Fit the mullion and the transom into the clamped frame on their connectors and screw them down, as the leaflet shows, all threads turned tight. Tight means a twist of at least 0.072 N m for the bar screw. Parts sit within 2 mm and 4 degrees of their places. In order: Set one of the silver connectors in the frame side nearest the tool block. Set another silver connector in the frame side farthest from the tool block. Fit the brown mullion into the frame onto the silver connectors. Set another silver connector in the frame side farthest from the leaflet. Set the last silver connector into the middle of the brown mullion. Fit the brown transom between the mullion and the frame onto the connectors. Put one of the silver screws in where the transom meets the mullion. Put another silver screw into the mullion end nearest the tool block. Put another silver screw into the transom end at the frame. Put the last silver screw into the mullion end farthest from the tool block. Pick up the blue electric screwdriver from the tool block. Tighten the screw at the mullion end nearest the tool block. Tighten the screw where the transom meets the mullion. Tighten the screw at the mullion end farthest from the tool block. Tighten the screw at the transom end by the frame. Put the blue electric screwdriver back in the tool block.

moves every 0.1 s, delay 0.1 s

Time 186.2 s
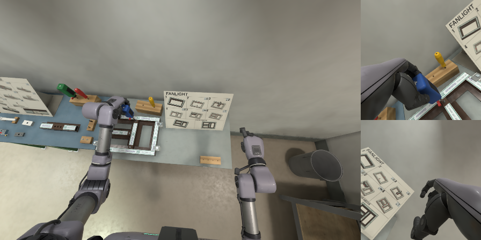C569 R576662290510579561492440580031t515514610i524578611m505543574r489540566l473538560e562642162 L418675334502600501479501402036t516477624i523427626m505427626r488434622l468433609e415645232

L500505499
hold
hold
hold
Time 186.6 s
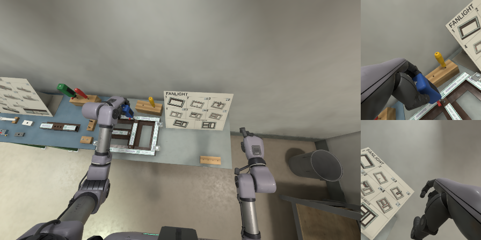C569 R576662290510579561492440580031t515514610i524578611m505543574r489540566l473538560e562642162 L418675334502600501479501402036t516477624i523427626m505427626r488434622l468433609e415645232

hold
hold
hold
L501505498500501500500
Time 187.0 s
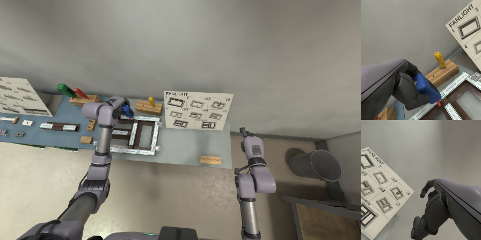C569 R576662290510579561492440580031t515514610i524578611m505543574r489540566l473538560e562642162 L418675334502600501479501402036t516477624i523427626m505427626r488434622l468433609e415645232

Lt505461484i498526492m500517494
hold
L500505499
hold
